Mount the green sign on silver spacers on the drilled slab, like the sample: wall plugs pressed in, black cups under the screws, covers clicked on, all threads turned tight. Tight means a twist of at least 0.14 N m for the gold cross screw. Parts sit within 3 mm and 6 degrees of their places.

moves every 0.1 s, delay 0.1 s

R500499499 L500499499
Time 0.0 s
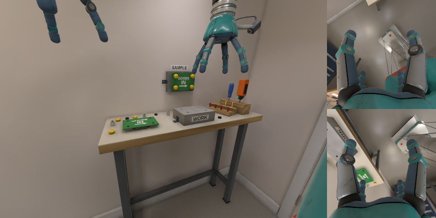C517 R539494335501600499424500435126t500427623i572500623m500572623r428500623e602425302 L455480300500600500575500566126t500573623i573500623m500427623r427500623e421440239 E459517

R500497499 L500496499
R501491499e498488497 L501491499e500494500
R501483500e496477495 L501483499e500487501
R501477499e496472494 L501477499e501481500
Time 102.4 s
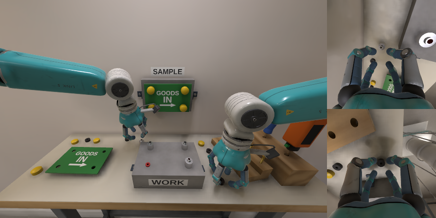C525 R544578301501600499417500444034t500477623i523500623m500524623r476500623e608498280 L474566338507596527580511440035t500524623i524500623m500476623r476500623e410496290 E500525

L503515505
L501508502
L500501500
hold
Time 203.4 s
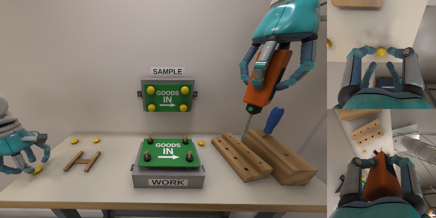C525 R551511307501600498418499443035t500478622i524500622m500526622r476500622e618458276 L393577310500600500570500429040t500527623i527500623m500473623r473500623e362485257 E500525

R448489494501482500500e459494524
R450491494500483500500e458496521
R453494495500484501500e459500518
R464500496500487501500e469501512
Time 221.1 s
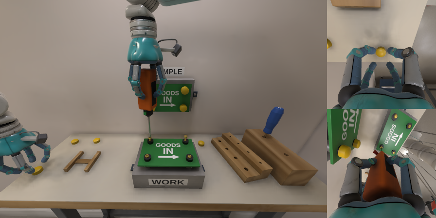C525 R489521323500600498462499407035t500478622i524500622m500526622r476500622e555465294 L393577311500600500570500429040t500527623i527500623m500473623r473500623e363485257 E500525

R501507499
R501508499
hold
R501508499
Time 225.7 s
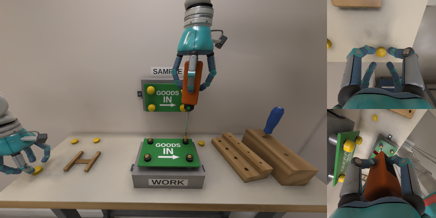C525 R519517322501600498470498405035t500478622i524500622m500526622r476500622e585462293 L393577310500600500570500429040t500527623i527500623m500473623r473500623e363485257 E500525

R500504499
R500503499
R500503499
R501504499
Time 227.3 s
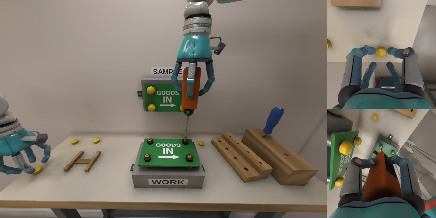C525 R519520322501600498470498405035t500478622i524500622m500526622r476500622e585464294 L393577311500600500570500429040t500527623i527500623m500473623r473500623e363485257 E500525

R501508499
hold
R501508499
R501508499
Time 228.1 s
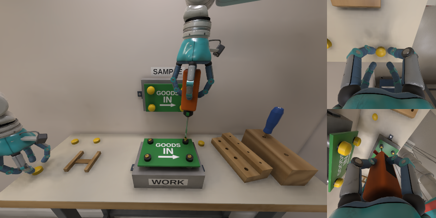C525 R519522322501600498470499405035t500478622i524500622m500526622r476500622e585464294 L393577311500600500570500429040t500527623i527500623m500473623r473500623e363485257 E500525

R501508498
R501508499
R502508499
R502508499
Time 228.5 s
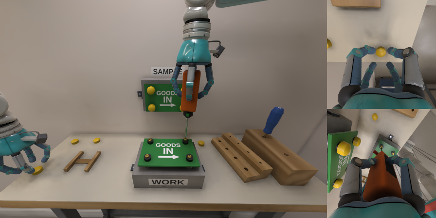C525 R519522322501600498470499405035t500478622i524500622m500526622r476500622e585465294 L393577311500600500570500429040t500527623i527500623m500473623r473500623e363485257 E500525

R501508499
R501508499
hold
hold
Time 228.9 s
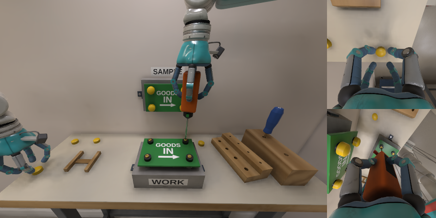C525 R519523322501600498470499405035t500478622i524500622m500526622r476500622e585465294 L393577311500600500570500429040t500527623i527500623m500473623r473500623e363485257 E500525

hold
hold
hold
hold
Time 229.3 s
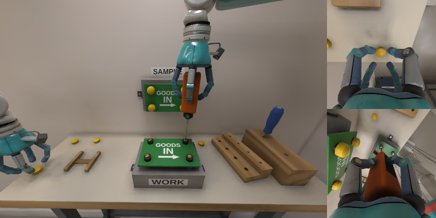C525 R519523322501600498470498405035t500478622i524500622m500526622r476500622e585465294 L393577311500600500570500429040t500527623i527500623m500473623r473500623e363485257 E500525

hold
hold
hold
hold
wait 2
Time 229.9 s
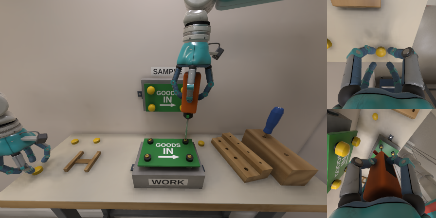C525 R519523322501600498472498404035t500478622i524500622m500526622r476500622e585465294 L393577311500600500570500429040t500527623i527500623m500473623r473500623e363485257 E500525

hold
R501503499500500499500 L500504500
R501501499500498499500 L500510500
R501500499499497500500 L500513500
R501498499500497500500 L500512500t500496500i495500500m500504500r505500500
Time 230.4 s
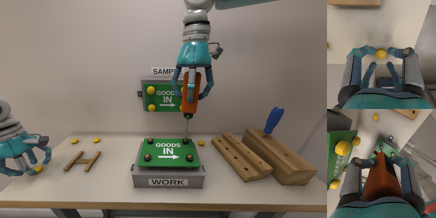C525 R519523322502600498475499403035t500478622i524500622m500526622r476500622e584465294 L393580311500600500570500429040t500527623i527500623m500473623r473500623e363486257 E500525

R501497499500498500500 L501509500t500489500i488500500m500512500r513500500
R500494499 L500506500t500489500i488500500m500512500
R500488499500501500500 L500503499t500498500i496500499m500503499r504500499
R502482499500503500500 Lt500496498i492500496m500507496r508500496
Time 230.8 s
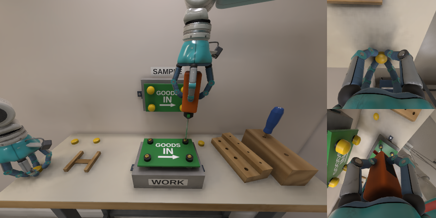C525 R519522322501600498477498403035t500478622i524500622m500526622r476500622e584465294 L393583311499600500570501429024t500518623i519500624m500481624r482500624e364489258 E500525

R506481498500507500500 Lt500493496i487500494m500512494r513500494
R513482497500510500500 Lt500491496i487500494m500513494r513500494
R523485496500512500500 Lm500511495
R532489496500515499500 L500501498
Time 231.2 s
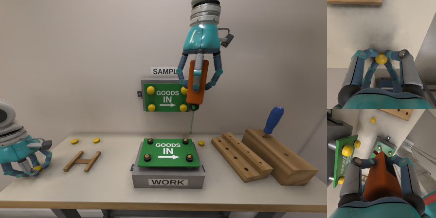C525 R523515321501600498466498406035t500478622i524500622m500526622r476500622e588461293 L393583311500600500570500429022t500518622i518500623m500482622r483500622e364489258 E500525

R537495494500517499500 L500495498t500493497
R539498494500518500500 L501486498
R541500493500519500500 L506478499
R541500493500519500500 L512476499
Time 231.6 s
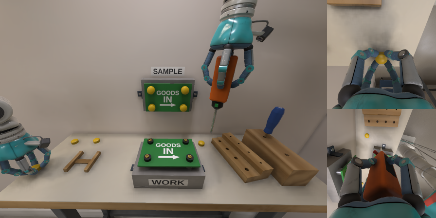C525 R540514319501600498442499418035t500478622i524500622m500526622r476500622e602459287 L393580311500600500570500429022t500518622i518500623m500482622r483500622e364487257 E500525

R541500493500518500500 L523478498
R540500494500518500500t500539468i453500455 L533480498
R540500494500518500500 L542481498
R541500494500518500500 L548484497e513500519
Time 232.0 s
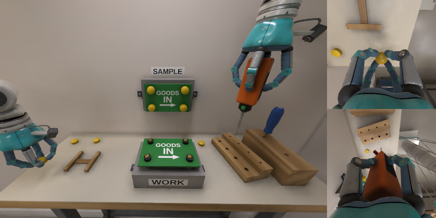C525 R558515316500600498422499438035t500478622i524500622m500526622r476500622e616459278 L405571310500600500570501429022t500518622i518500623m500482622r483500622e364484259 E500525

R541499494500519500500 L550485496
R541499494500519500500 L550486497
R540500494500518500500 L549486497
R540500494500518499500 L550486497
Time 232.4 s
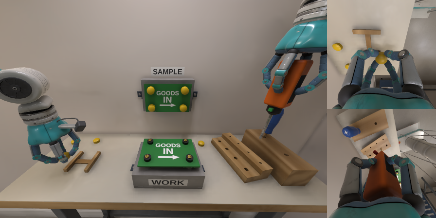C525 R576516314500600498407499462035t500478622i524500622m500526622r476500622e628458267 L427565309500600500570501429022t500518622i518500623m500482622r483500622e371485268 E500525

R539502494500518499500 L550486497
R537505494500517500500 L550485497
R531509495500515500500 L550485497
R522512496500512500500 L550486496
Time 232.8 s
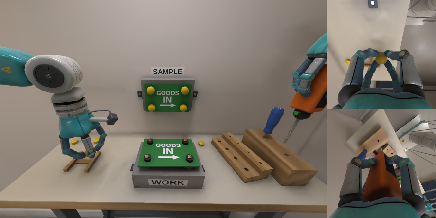C525 R593518312500600498401499488035t500478622i524500622m500526622r476500622e635458256 L449559308500600501570501429022t500518622i518500623m500482622r483500622e383488279 E500525

R512515497500509500500 L549486497
R505514499501507500500 L549486497
R501509499 L550486497
R500504499500501500500 L550486497
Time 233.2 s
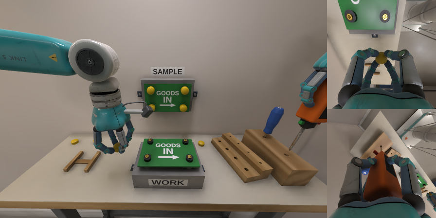C525 R597525311499600498400499501035t500478622i524500622m500526622r476500622e638460252 L468554307499600501570501429022t500518622i518500623m500482622r483500622e399489288 E500525

L550486497
L549486497
L550485496
L549486496
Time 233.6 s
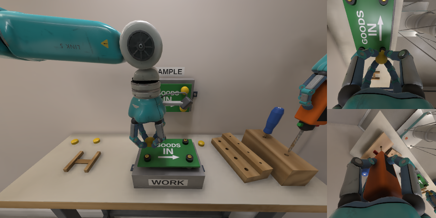C525 R598526311499600498400499502035t500478622i524500622m500526622r476500622e638460252 L493548306499600501570501429022t500518622i518500623m500482622r483500622e420488294 E500525

L546489497
L541493497
L532500498
L521506498500500499500
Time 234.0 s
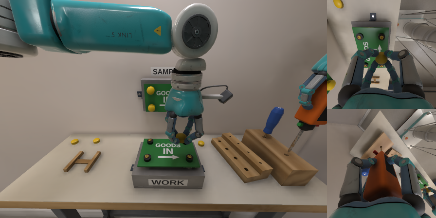C525 R598526311499600498400499501035t500478622i524500622m500526622r476500622e638460252 L512544305499600501570501429022t500518622i518500623m500482622r483500622e440486295 E500525

L511513499
L505517499
L502514499500500500500
L501509499t500492496i488501494m500510496r512501495
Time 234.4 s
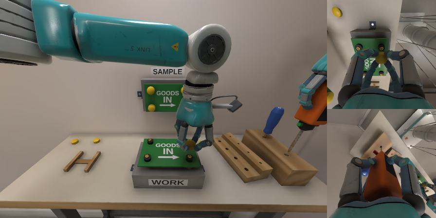C525 R598526311499600498400499501035t500478622i524500622m500526622r476500622e638460252 L517551305500600500570500429022t500518622i518500623m500482622r483500622e446488293 E500525

L500505499i488501494r512501495
L499503499i488501494r512501495
L499501499i488501495r512501495
Li488501495r512501495
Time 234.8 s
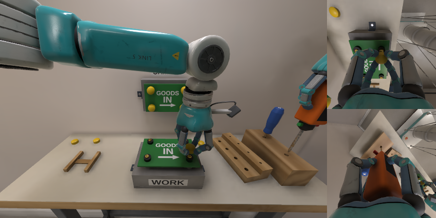C525 R598526311499600498400499501035t500478622i524500622m500526622r476500622e638460252 L517553305500600500570500429022t500517622i518500622m500482622r483500623e447490292 E500525

Li488501495r512501495
Li488501494m500511495r512501494
Li488501494r512501494
Li488501494r512501494
Li488501495r512501495
Li488501495r512501495
Li488501495r512501495
Li488501494r512501494
Li488501494r512501494
Li488501494r512501494
Li488501495r512501495
L500500498501500500500i488501495r512501495
L501504496507500500500i488501495r512501495
L501509495514500500500i488501494r512501494
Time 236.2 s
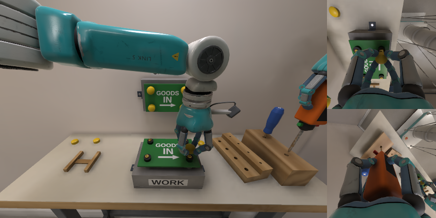C525 R598526311499600498400499501035t500478622i524500622m500526622r476500622e638460252 L517554305500600501570501429022t500517622i518500623m500482622r483500623e447490292 E500525

L501511494517500500500i488501494r512501494
L501511494516500500500i488501494r512501494
L501509496510500500500i488501495r512501495
Ri453501456r547500454 L500506498i488501495r512501495
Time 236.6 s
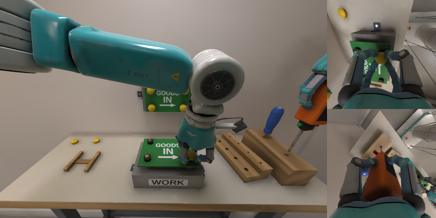C525 R598526311499600498400499501035t500478622i524500622m500526622r476500622e638460252 L518558304500598520570515430022t500517622i518500622m500482622r483500623e447491292 E500525

L500503502i488501495r512501495
L500501505499500500500i488501494r513501494
L500499505493500500500i488501495r513501494
R500498499 L500499503487500500500i488501495r513501494
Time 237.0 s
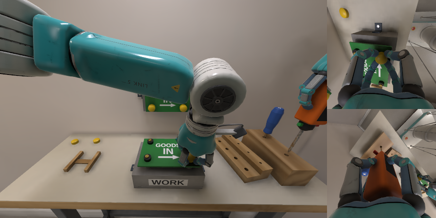C525 R598526311499600498400499501035t500478622i524500622m500526622r476500622e638460252 L518561304500597526570519431022t500517622i518500623m500482622r483500623e448492292 E500525

L500500502485500500500i488501495r513501494
L500500501485500500500i488501495r513501494
L500501500490500500500i488501495r513501494
L500501499495500500500i488501494r513501494
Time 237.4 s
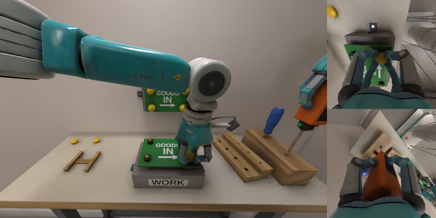C525 R598526311499600498400499501035t500478622i524500622m500526622r476500622e638460252 L518561305499600507570506429022t500517622i518500623m500482622r483500623e448493291 E500525

Li488501495r513501494
Li488501495r513501494
Li488501495r513501494
Lt500493497i488501495r513501494
Li488501495r513501494
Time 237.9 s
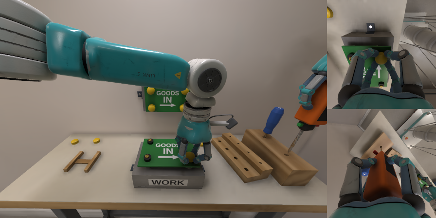C525 R598526311499600498400499501035t500478622i524500622m500526622r476500622e638460252 L518561305499600500570500429022t500517622i518500623m500482622r483500623e449494291 E500525

Li488501495r513501494
Lt500495498i491501496m500508497r510501496
L500499499t500498499i497500499m500503499r503500499
L500498499t500501500i501500500m500499500r499500500
Lt500502500i502500500m500498500r498500500
L500498499t500503500i503500500m500497500r497500500
L500493499
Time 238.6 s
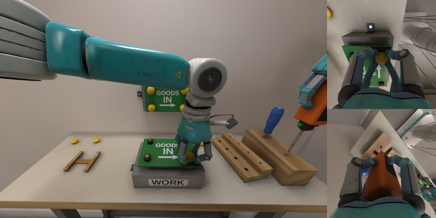C525 R598526311499600498400499501035t500478622i524500622m500526622r476500622e638460252 L518561305499600500570500429026t500519622i520500623m500480623r481500623e449493291 E500525

L499487499t500497501i496500500m500504500r504500500
L499489499t500497501m500504500
Lt500496500
Lt500499500i499500500m500501500r501500500
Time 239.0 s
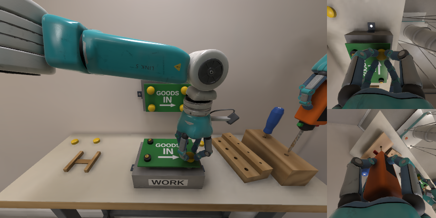C525 R598526311499600498400499501035t500478622i524500622m500526622r476500622e638460252 L518558305499600500570500429023t500518623i517500623m500482623r483500623e448492292 E500525

Lt500496499i494500498m500506498r506500498
L500501499t500498500i498500500m500502500r502500500
L500505499t500498499i497500499m500503499r504500499
L500507499t500496498i493500497m500506497r507500497
L500510499
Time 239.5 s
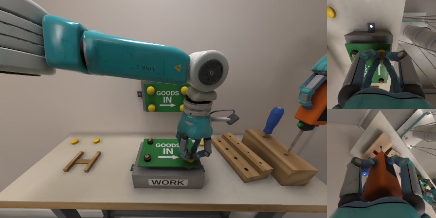C525 R598526311499600498400499501035t500478622i524500622m500526622r476500622e638460252 L518558305499600500570500429016t500515623i514500622m500485622r486500622e448492292 E500525

L500513499
L500515498
L500516498
hold
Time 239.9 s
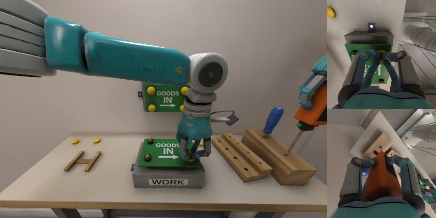C525 R598526311499600498400499501035t500478622i524500622m500526622r476500622e638460253 L518559306500600501570501429013t500512621i514500621m500486621r485500621e449492292 E500525

hold
R501504502 L500511498i495500498m500504499r507500498
R501509503 L500506498t500504501i499500500m500500501r501500500
R501511502 L500501498t500508502i506500501m500495501r495500501
R501509500500500499500 L500496498t500509502i508500502m500493502r493500502
